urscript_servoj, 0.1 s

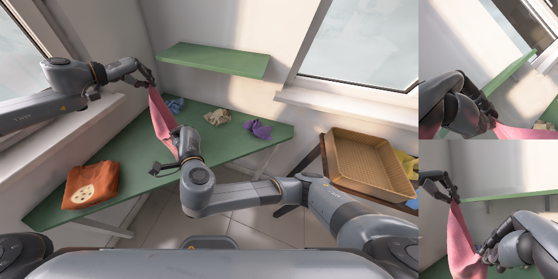R joints 39 25 -78 128 -33 -88 123, 432 120 1049, 54 61 -58, 84 -35 41, 0, tips 16 48 123, 24 55 126, 6 50 125, -13 48 121. L joints 48 95 -57 106 -4 25 93, 606 214 1143, 41 -46 -79, -51 60 -61, 0, tips 15 -43 123, 24 -51 125, 6 -51 127, -13 -47 121. Torso joints 656. Base. Head 0 50. Camera 127 0 1406, 64 0 -77, 0 -100 0
servoj([0.6877, 0.4425, -1.3643, 2.2393, -0.5707, -1.5380, 2.1385]) # right
rq_move(255) # right
set_thumb([0.016, 0.048, 0.123]) # right
set_index([0.024, 0.055, 0.126]) # right
set_middle([0.006, 0.050, 0.125]) # right
set_ring([-0.013, 0.048, 0.121]) # right
servoj([0.8453, 1.6497, -0.9907, 1.8463, -0.0747, 0.4276, 1.6249]) # left
rq_move(255) # left
set_thumb([0.015, -0.043, 0.123]) # left
set_index([0.024, -0.051, 0.125]) # left
set_middle([0.006, -0.051, 0.127]) # left
set_ring([-0.013, -0.047, 0.121]) # left
set_torso([0.656])
set_base([0.000, 0.000, 0.0000])
set_head([0.0011, 0.8808])

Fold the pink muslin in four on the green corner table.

servoj([0.7056, 0.3737, -1.3881, 2.2146, -0.6339, -1.6779, 2.0931]) # right
set_thumb([0.020, 0.076, 0.110]) # right
set_index([0.022, 0.034, 0.117]) # right
set_middle([0.006, 0.041, 0.120]) # right
set_ring([-0.012, 0.048, 0.121]) # right
servoj([0.8656, 1.6040, -1.0133, 1.7993, -0.0978, 0.4807, 1.6178]) # left
set_thumb([0.021, -0.070, 0.109]) # left
set_index([0.023, -0.034, 0.117]) # left
set_middle([0.006, -0.039, 0.120]) # left
set_ring([-0.013, -0.048, 0.121]) # left
set_base([0.000, 0.000, 0.0002])
